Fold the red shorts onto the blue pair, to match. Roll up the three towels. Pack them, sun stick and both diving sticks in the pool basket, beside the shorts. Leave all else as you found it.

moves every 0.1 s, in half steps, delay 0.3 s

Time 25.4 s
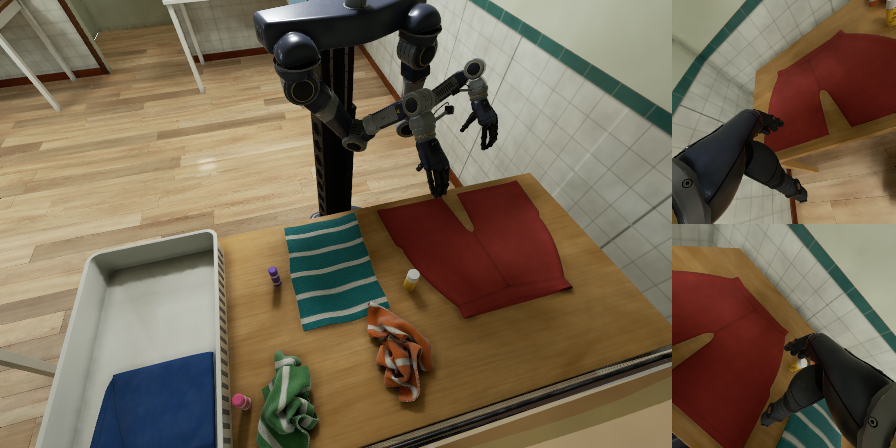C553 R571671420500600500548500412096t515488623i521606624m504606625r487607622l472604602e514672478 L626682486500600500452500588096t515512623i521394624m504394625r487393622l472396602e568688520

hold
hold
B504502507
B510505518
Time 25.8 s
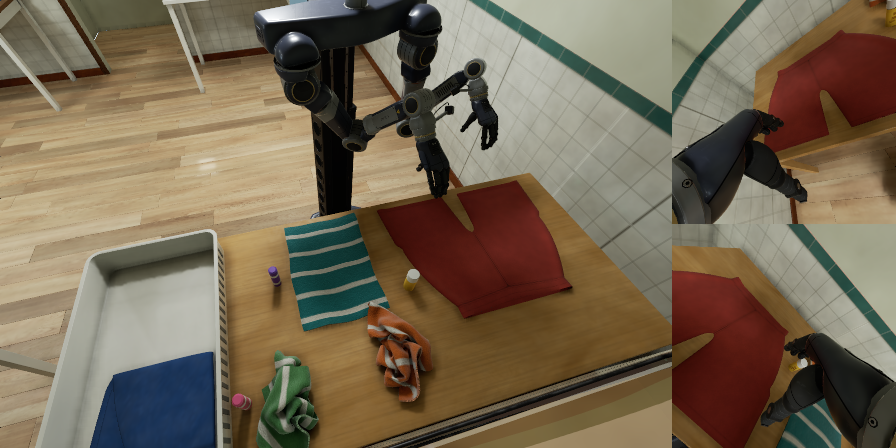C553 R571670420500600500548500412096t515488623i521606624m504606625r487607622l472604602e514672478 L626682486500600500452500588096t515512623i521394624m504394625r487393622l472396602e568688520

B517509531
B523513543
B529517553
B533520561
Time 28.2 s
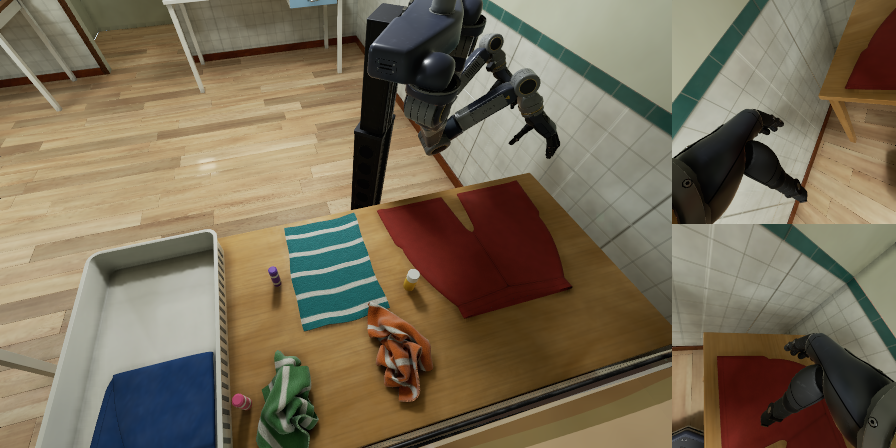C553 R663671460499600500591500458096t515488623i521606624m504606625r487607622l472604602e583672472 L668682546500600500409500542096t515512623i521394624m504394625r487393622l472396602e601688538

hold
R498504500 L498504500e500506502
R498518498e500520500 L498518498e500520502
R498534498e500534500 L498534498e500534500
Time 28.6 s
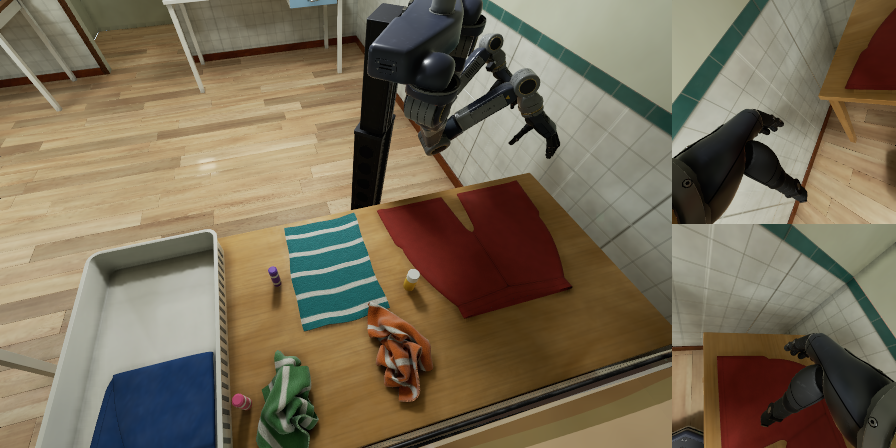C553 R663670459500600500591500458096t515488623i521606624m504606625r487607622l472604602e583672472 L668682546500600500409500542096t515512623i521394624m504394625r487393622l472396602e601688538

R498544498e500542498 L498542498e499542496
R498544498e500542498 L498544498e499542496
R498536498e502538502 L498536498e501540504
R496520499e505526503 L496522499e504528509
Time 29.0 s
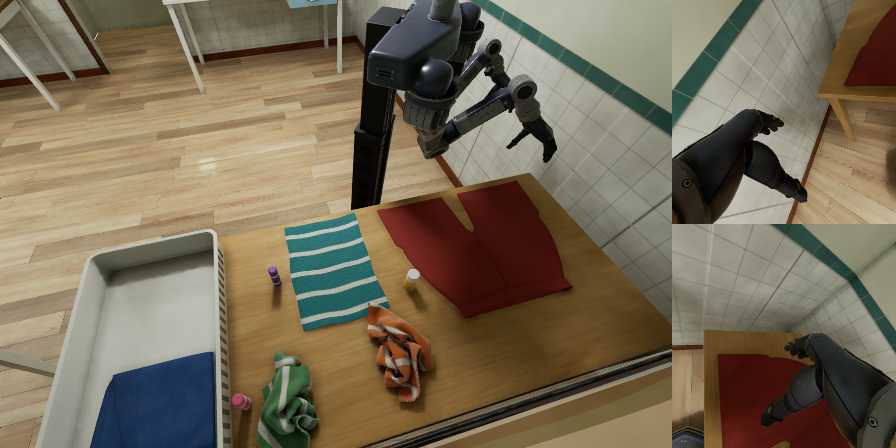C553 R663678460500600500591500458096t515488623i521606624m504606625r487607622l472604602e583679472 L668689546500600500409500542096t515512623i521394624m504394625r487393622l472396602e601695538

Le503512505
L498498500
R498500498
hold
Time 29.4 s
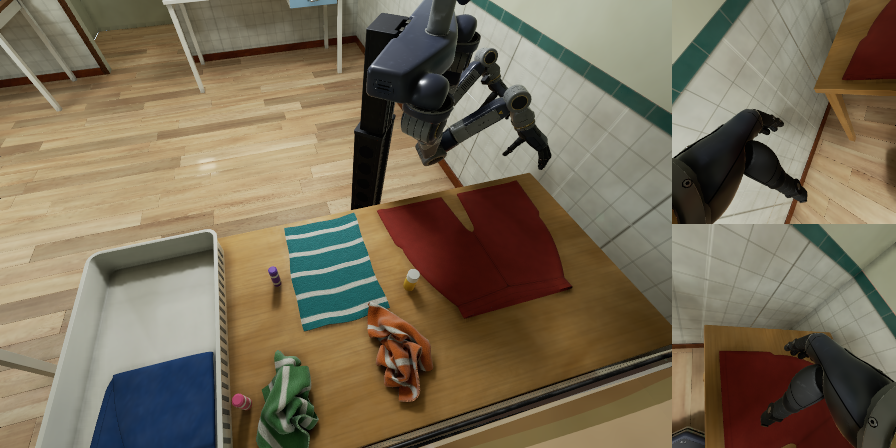C553 R663683460500600500591500458096t515488623i521606624m504606625r487607622l472604602e583685472 L668694546500600500409500542096t515512623i521394624m504394625r487393622l472396602e601701539

hold
R504500454500494500500t500507501i500493501m500492500r500493500l500495503 L501500469500508500500t500493501i500507501m500508500r500508500l500505503
R511502408500486500500t500512501i500488501m500488500r500488500l500491505 L508500441500518500500t500489501i500512501m500512500r500512500l500509505
R514504393500484500500t500512501i500487501m500488500r500488500l500491504 L509502428500522500500t500488501i500513501m500512500r500512500l501509504
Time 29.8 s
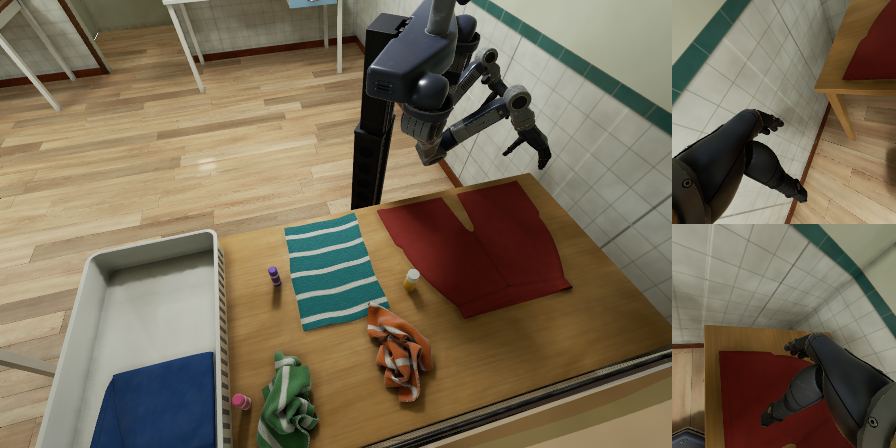C553 R663683459500600500591500458096t515488623i521606624m504606625r487607622l472604602e583685472 L668694546500600500409500542096t515512623i521394624m504394625r487393622l472396602e601701539

R514506397500484500500t500511500i500490500m500489500r500489500l501490504 L509502430500520500500t500489500i500510500m500511500r500511500l501510504
R512508403500484498500t500508501i500497500m500498500r500494500l501495502 L508504435500520498500t500492501i500503500m500502500r500506500l500505502
R511510408500484498500t500502500i500499500m500498500r500498500l500497501e534494470 L509506439500520498500t500498500i500501500m500502500r500502500l500503501
R511512410500484500500t500506500i500498500m500498500r500498500e536490470 L509508439500520500500t500494500i500502500m500502500r500502500
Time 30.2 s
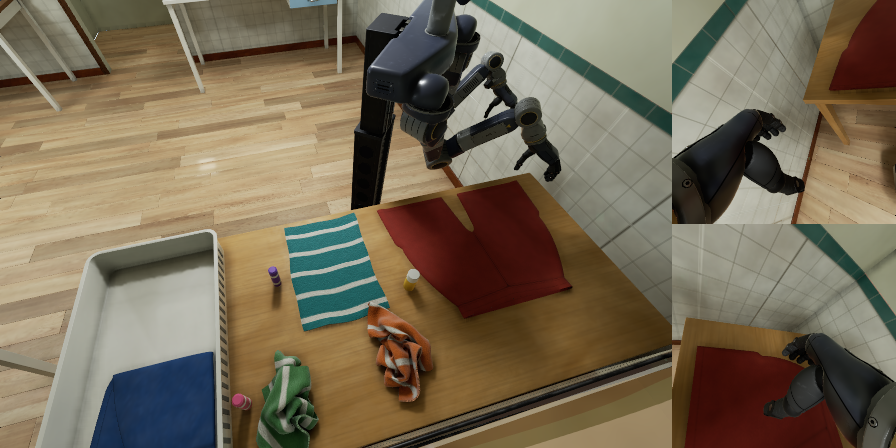C553 R667684438499600500595501469075t515502624i521591626m504592625r488592622l472593607e590686465 L670695532499600500416499555075t515498624i521409626m504408625r488408622l473407607e602701538

R510514412500484500500t501516499i500492500m500494500e537490463 L509508439500520500500t500484499i500508500m500506500
R510518414500484498500t500501500i500499500m500499500 L509508439500520498500t500499500i500501500m500501500
R509518418500484498500t500495500i500501500m500499500l500499501 L509510439498522498500t500505500i500499500m500501500l500501501
R508520423500484498500 L508512441498522500500
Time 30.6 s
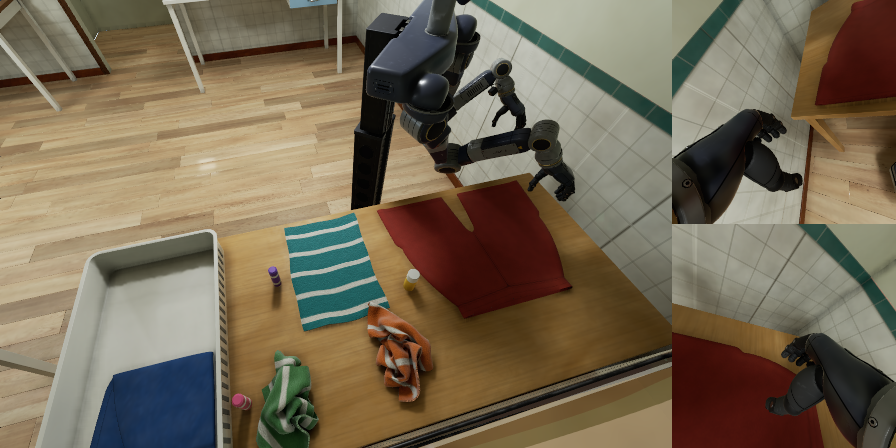C553 R670687418499600500598501481061t515511625i521586626m504588625r488589622l472590609e599684458 L673697518499600501426499567061t515489625i521414626m504412625r488412622l472410609e604701539

R509522426500484500500l501500500 L508514443500520500500l500501500
R509524430500484500500 L508514445500520498500
R508524433500484498500 L508516445500520498500l500499500
R506526435500484498500 L508518445498520500500l500500501e529492518
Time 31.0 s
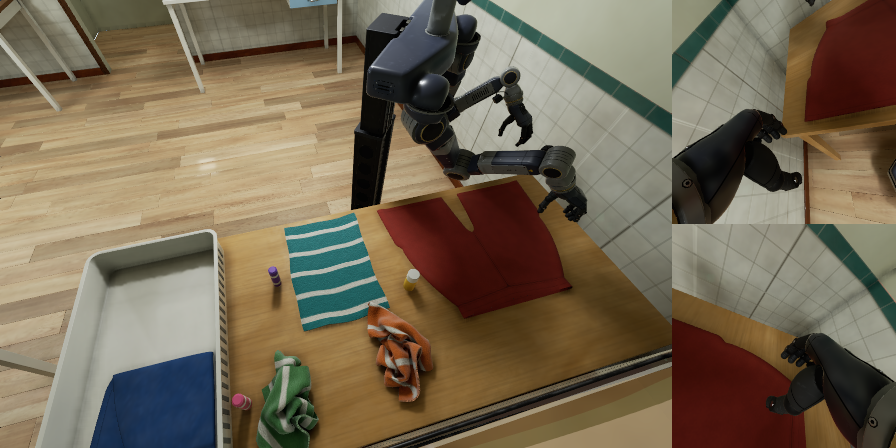C553 R672692401499600500600501494065t515507625i521587626m504588625r488588622l472590609e605682448 L675700505499600500438499578066t515493625i521413626m504413625r488412622l472411609e608700542

R507528439500484498500 L509518447498520500500l500499500
R508530441500484500500 L511518448500520498500
R506530443500484500500e517482455 L509520449500520498500
R505532448500484498500e515482458 L509522449500520498500l500501500
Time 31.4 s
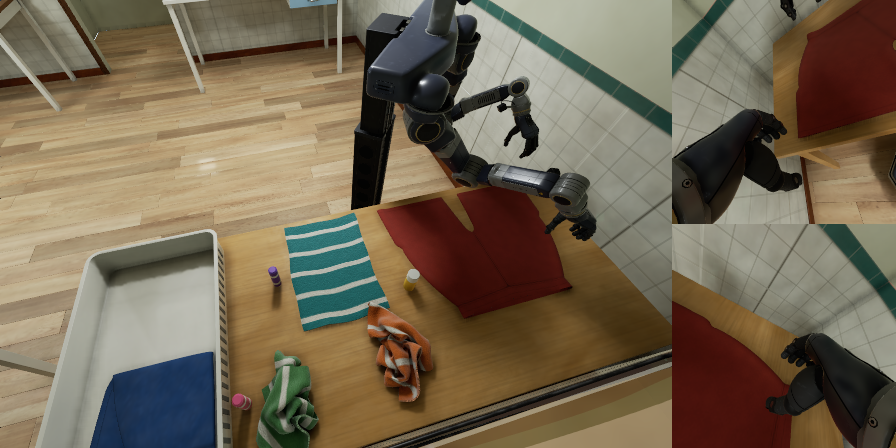C553 R675698386500600500600500507066t515507625i521587626m504587625r488588622l473590609e610679437 L678704492499600500451499587066t515494625i521413626m504413625r488412622l472410609e614698545

R506534452500484498500 L509522449498520500500l500501500
R504534454500484500500 L510524451498520500500
R505536456500486500500 L512526452500518498500
R504546460498492498500 L511536455500510498500
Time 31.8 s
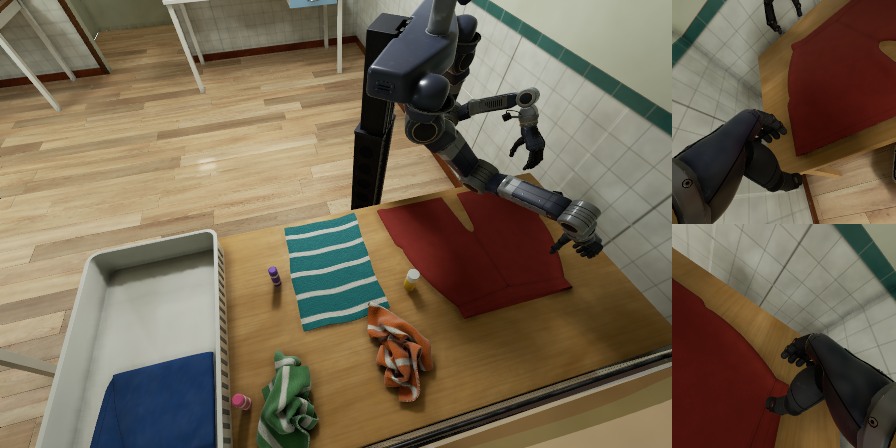C553 R677705374500600501598500520066t515507625i521587626m504587625r488588622l473590609e613676427 L681709481499600501465499594066t515494625i521413626m504413625r488412622l472411609e622696546

R505556464 L509546455
R503568469 L509558457
R502568473 L508560461
R499544486 L504538479
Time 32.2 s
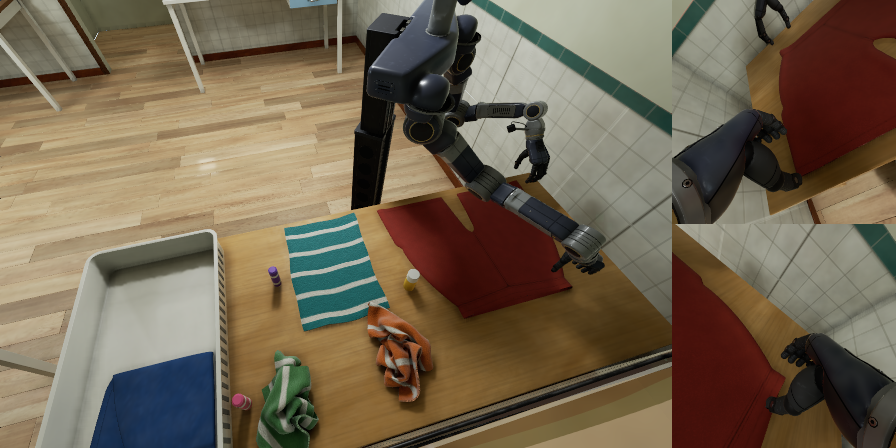C553 R678716365500600500596500527066t515507625i521587626m504587625r488588622l473590609e613674418 L684717470500600501473499596066t515494625i521413626m504413625r488412622l472410609e628695545

L501512494
R498498502
hold
hold
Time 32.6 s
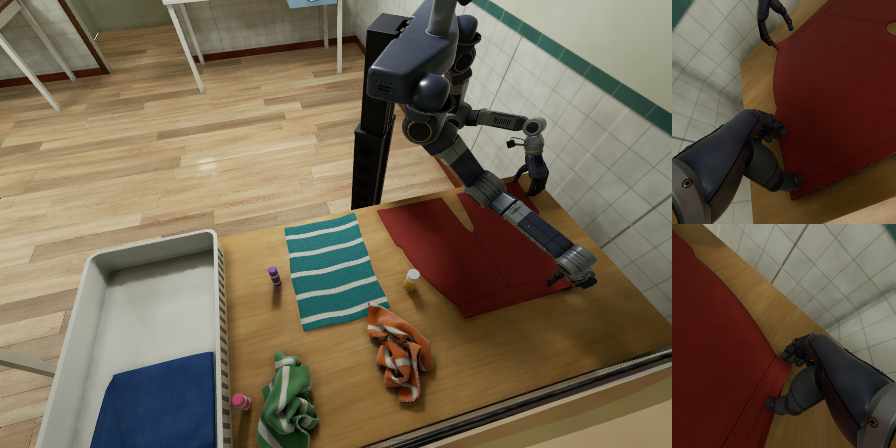C553 R679726361500600500596500527066t515507625i521587626m504587625r488588622l473590609e611674414 L685726464500600501473499596066t515494625i521413626m504413625r488412622l472410609e628695542

hold
R498498500 L498498500
hold
hold
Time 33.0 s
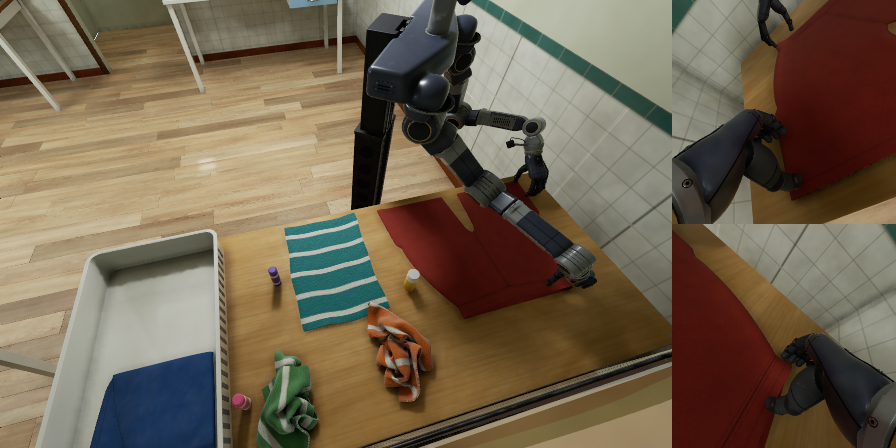C553 R679726361500600500596500526066t515507625i521587626m504587625r488588622l473590609e611674414 L685726465500600500473500596066t515494625i521413626m504413625r488412622l472410609e628695542

hold
R499516506 L503516503500502500500
R500530510502500500500 L508532507
R500522508 L505524505
R498506502500500500500
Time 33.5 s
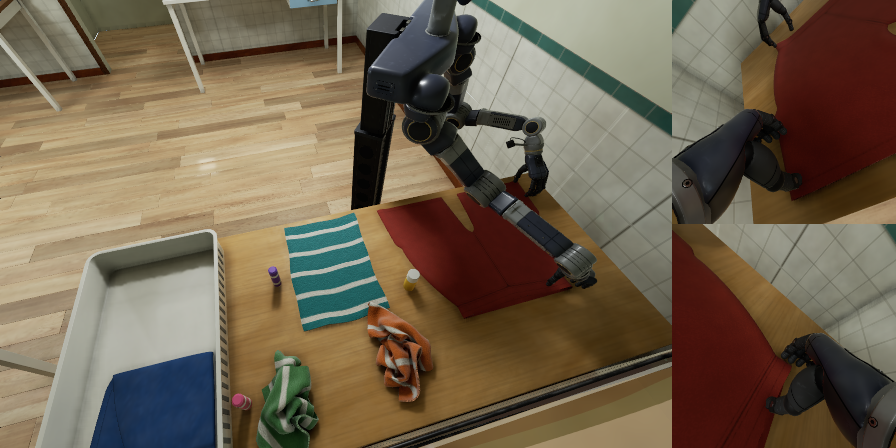C553 R679727361500600500596500526066t515507625i521587626m504587625r488588622l473590609e611674414 L685727465500600500474500596066t515494625i521413626m504413625r488412622l472410609e628695542

hold
hold
hold
hold
R498500500
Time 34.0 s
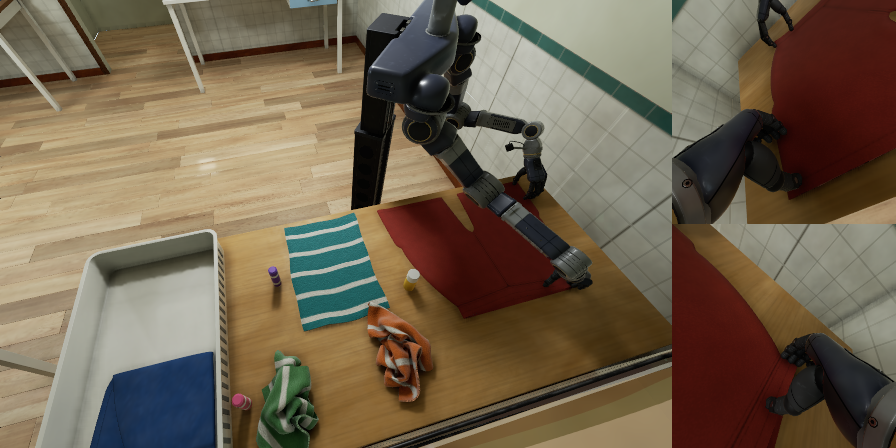C553 R679730362500600500596500526066t515507625i521587626m504587625r488588622l473590609e611675414 L686731465500600500474500597066t515494625i521413626m504413625r488412622l472410609e627695542

R498502500 L498502502
R498504500 L498506502
R498506500t500499500 L498506500
L498506500
R498506500
L498506500
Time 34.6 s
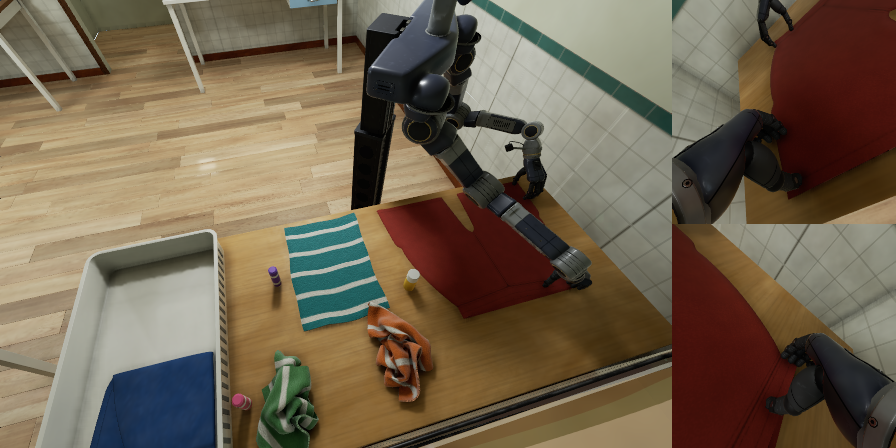C553 R679731362500600500596500526066t515507625i521587626m504587625r488588622l473590609e610675413 L686731465500600500474500597066t515494625i521413626m504413625r488412622l472410609e627695542

hold
Rm500501500 Lm500499500
hold
Rt499499499 Lt500501499
Li500500499
Ri500501499
Rt499499500
L498506500
Lt500500501i500500501
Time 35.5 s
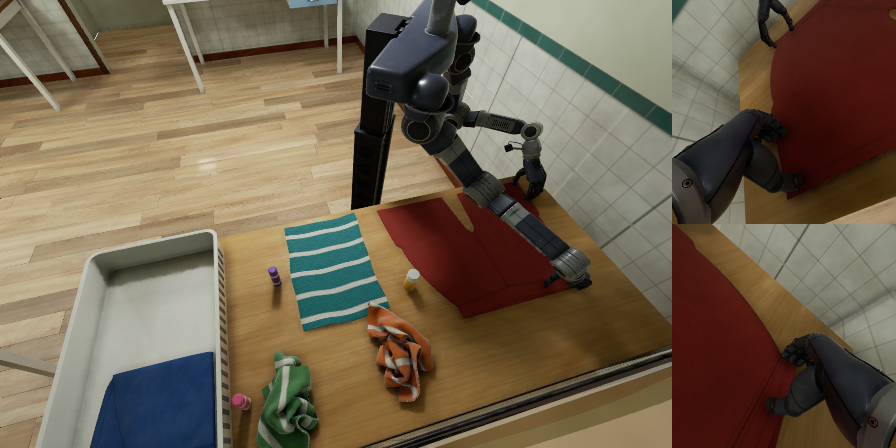C553 R679731362500600500596500526067t515506624i521587625m504588625r488588622l473590609e610675413 L686731465500600500474500597067t515494624i521413625m504413625r488412622l472410609e626695542

hold
R496506501t499506500i500493500m500495500r500495500l500494501 L500506500t500493501i500506501m500505501r500505500l500507500
R494506501 L500506498t500495500i500505500
R492506500t500506500i500493500m500495500r500495500l499495500 L499506496m500505500r500505500l500506500
R492506500t500506500i500494500m500495500r500495500l499497500 L501506496t500496500i500504500m500505500r500505500l500506500
R492508500m500495500r500495500l500497500 L501506496t500495500i500505500m500505500r500505500l500506500
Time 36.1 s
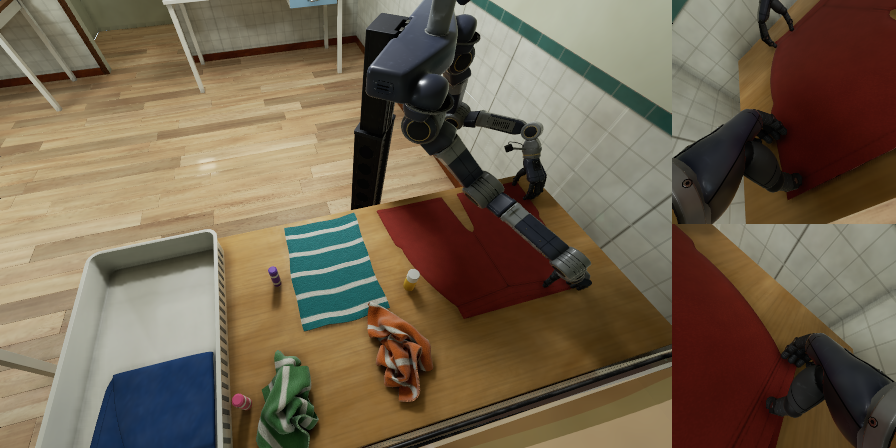C553 R679731362500600500596500526061t515508624i521583625m504585625r488584622l473585610e610675413 L686731465500600500474500597062t515492625i521415626m504415625r488416622l472416609e627695542

R492506500t500506500i500495500m500495500r500495500l500496500 L499506496i500505500m500505500r500505500l500506500
R492506500i500496501m500495501r500495500l500496500 L499506496t500495500i500505500m500505500r500505500l500506500
R492506500t500505500i500496500m500495500r500495500l500496500 L501506494t500495500i500505500m500505500r500505500l500506500
R492508500t500505500i500496500m500495500r500495500l500496500 Li500505500m500505500r500505500l500506500
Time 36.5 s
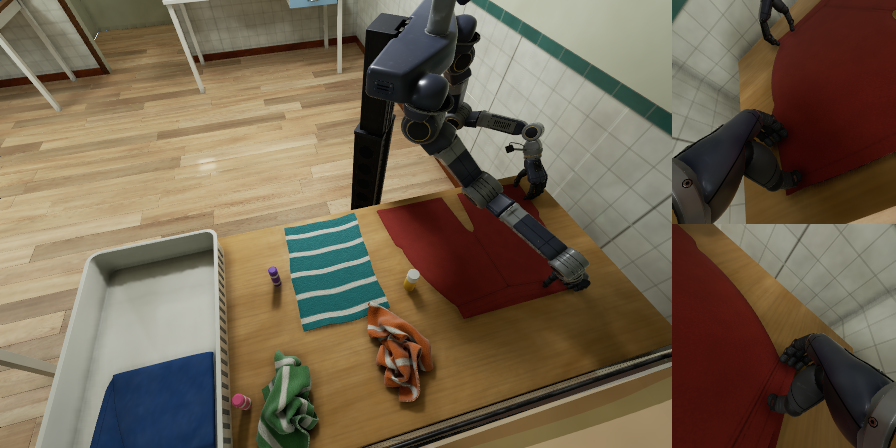C553 R678731362500600500596500526051t515512624i521578625m504579625r488579622l472581610e610675414 L687731464500600500474500597054t515489624i521419625m504420625r488422622l472423609e628695542

R492508500i500495500m500495500r500495500l500496500 L499506496t500495500i500505500m500505500r500505500l500505500
R489508498t500505501m500495500r500495500l500496500 L499506496t501495500i500505500m500505500r500505500l500505500
Ri500495500m500495500r500495500l500496500 L501506494t501495500i500505500m500505500r500505500l500505500
R491508498t500504501i500495500m500495500r500495500l500496500 L501506494t500494500i500505500m500505500r500505500l501505500
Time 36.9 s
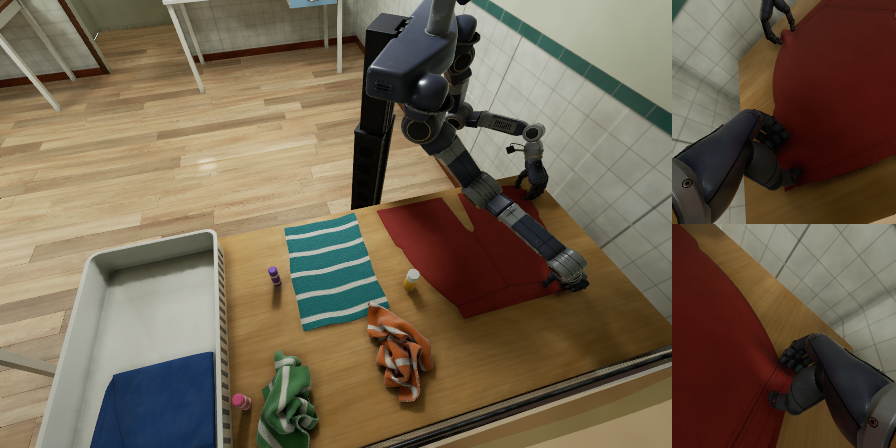C553 R677731362500600500596500527042t515516624i521574625m504574625r488573622l472575609e610676414 L687731463500600500474500597046t514485624i521424625m504425625r488428622l472431609e629695541

R489508498t500505500i500495500m500495500r500495500l500495500 L499506496t500494500i500505500m500505500r500505500l501505500
R489508498t500505500i500494500m500495500r500495500l500495500 L499506496t500494500i500505500m500505500r500505500l500505500
R492508500t499505500i500494500m500495500r500495500l500495500 L501506496t500494500i500505500m500505500r500505500l500504500
R492508500t500505500i500494500m500495500r500495500l500494500 L501506494t500494500i500506500m500505500r500505500l500504500
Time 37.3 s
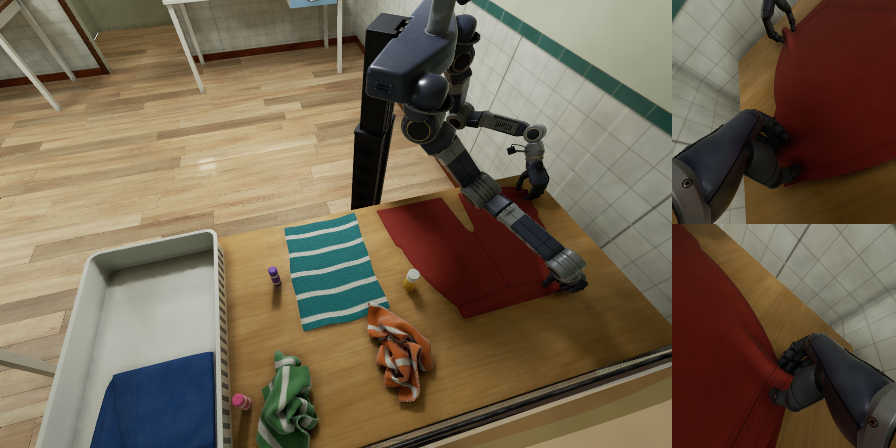C553 R675731361500600500596500526032t516522625i521569626m504568625r488566622l472570610e609676414 L687731461500600500474500597036t515480625i521429625m504430625r488435622l473437609e630694541

R490508500t500505500i500493500m500495500r500494500l500494500 L499504494t500493500i500506500m500505500r500505500l500505500
R489508498t500505500i499493500m500495500r500494500l500494500 L499504496t500493500i500506500m500505500r500505500l500505500
R491508498t500505500i499492499m500494500r500494500l501494500 L499506496t500493500i500506500m500506500r500505500l500505500
R491508498t500506500i500491499m500494500r500494500l501494500 L499506496t500493500i500507500m500506500r500505500l500505500
